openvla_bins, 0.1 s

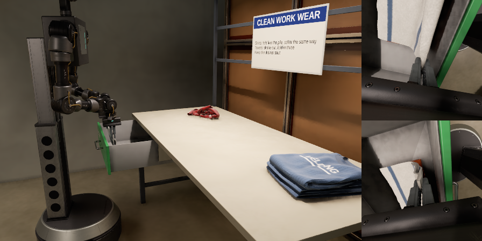R -434 101 1855, 4 97 25, -94 12 -33, 5. L -524 45 2086, 4 97 26, -93 13 -33, 6. Base. Camera 1340, -1 -97 -24

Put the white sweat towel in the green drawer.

128 133 130 128 128 128 0 128 133 130 128 128 128 15 128 128 128
